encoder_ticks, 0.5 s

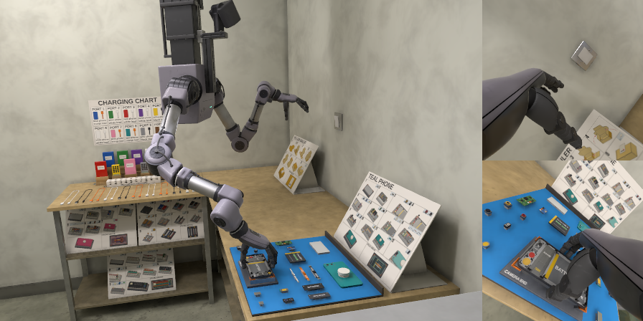R joints -11 49 76 82 -42 -50, 374 -559 42, 0 0 -100, 92 38 0, 75, tips 16 0 124, 24 91 125, 5 90 125, -15 90 122, -36 85 109. L joints 18 14 140 0 -100 0, 480 345 444, 35 24 -91, -93 1 -35, 96, tips 15 12 123, 26 -105 124, 5 -106 125, -16 -106 122, -40 -102 103. Torso joints 570. Base. Camera 554 -1721 665, -18 96 -22, 98 17 -5
1928,2609,2915,2979,1565,1474,75,16,0,124,24,91,125,5,90,125,-15,90,122,-36,85,109,2255,2207,3640,2050,908,2049,96,15,12,123,26,-105,124,5,-106,125,-16,-106,122,-40,-102,103,570,0,0,2048

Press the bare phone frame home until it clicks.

1917,2620,2931,2981,1569,1488,87,15,-4,124,25,97,125,5,97,125,-15,97,122,-38,94,108,2255,2206,3640,2049,908,2048,96,15,12,123,26,-105,124,5,-106,125,-16,-106,122,-40,-102,103,570,0,0,2048
